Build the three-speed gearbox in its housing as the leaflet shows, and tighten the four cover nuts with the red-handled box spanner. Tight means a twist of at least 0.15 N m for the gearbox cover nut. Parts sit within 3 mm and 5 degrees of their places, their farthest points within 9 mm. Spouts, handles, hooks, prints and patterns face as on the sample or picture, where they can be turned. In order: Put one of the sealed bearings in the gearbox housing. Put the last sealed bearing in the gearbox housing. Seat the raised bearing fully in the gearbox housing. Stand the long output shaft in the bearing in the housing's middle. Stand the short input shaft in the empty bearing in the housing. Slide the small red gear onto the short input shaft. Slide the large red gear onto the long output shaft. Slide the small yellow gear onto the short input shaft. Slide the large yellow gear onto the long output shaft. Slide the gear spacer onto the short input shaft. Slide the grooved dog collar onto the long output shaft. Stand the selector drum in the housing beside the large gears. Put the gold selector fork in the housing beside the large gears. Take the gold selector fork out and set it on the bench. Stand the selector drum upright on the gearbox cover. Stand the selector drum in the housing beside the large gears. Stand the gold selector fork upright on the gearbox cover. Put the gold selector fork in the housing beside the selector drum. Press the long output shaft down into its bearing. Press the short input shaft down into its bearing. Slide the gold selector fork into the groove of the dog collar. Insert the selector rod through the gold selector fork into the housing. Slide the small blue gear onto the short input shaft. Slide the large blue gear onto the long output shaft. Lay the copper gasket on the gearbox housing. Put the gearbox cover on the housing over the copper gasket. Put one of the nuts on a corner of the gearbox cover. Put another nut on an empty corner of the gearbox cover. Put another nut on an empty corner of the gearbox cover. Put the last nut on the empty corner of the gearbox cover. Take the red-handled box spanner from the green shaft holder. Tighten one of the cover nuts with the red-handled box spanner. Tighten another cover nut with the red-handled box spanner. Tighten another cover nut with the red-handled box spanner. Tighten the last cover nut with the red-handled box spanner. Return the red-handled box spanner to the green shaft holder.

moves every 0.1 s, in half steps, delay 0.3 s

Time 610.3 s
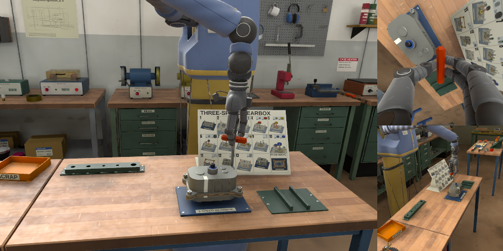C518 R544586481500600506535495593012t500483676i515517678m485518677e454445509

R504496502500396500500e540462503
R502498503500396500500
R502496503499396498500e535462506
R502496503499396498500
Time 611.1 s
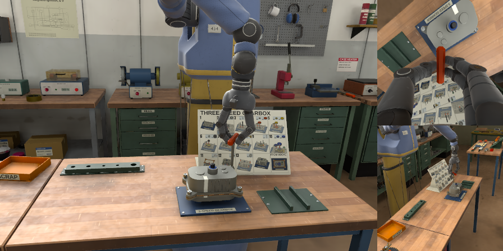C518 R544586481495600501407495537012t500483676i515517678m485518677e470428510

R502496503500396500500
R502496503500400500500
R502498503500426500500e490504499
R501500502500450500500e463530491
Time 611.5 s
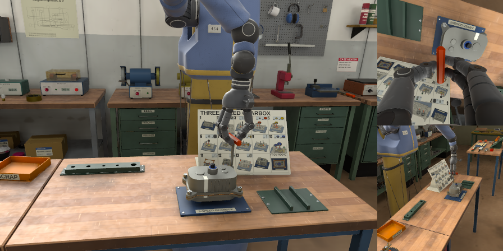C518 R544586481496600497408495461012t500483676i515517678m485518677e477419513

R498508501500476500500e462540486
R499510503e475536487
R504506502e490522492
Re498510497
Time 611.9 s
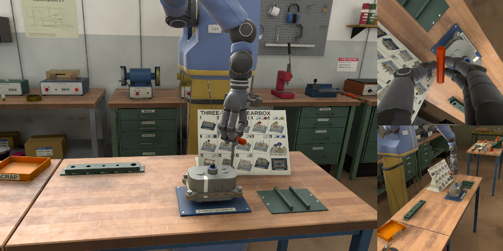C518 R544586481498600496438496422012t500483676i515517678m485518677e476418513

R505496504500500500500
R502496503
hold
hold
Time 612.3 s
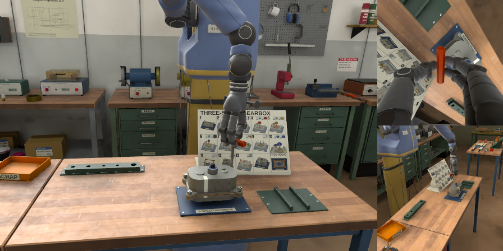C518 R544588481498600496438496421012t500483676i515517678m485518677e473422512

R501498502500504500500
R502500503500526500500e464546488
R504500502500550500500e438584481
R499500503500576500500
